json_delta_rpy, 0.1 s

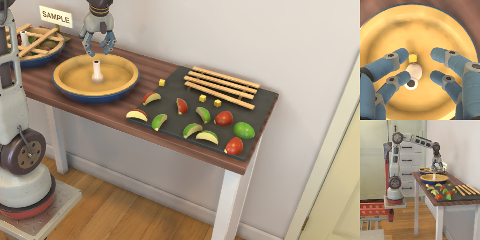R 756 30 120, 16 23 -96, 80 -60 -1, 28, tips 19 -22 146, 18 22 147, -18 22 147, -18 -22 147. Base. Camera -177 -669 683, 75 30 -60, 42 -91 7

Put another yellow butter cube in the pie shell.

{"arm": {"position": {"x": 7.0, "y": -19.1, "z": -1.3}, "rotation": {"roll": -0.6, "pitch": 1.3, "yaw": -3.5}, "grip": 0.22}}
